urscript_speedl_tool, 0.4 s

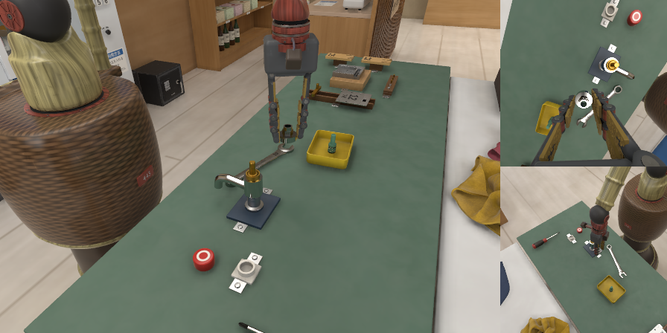R 65 328 595, 0 100 0, -100 0 -1, 35. Camera 1302, -2 58 82, 100 4 0

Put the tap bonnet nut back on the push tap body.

speedl(in_tool([0.135, 0.148, -0.012, 0.00, 0.00, -0.08]), a=5)
rq_move(213)
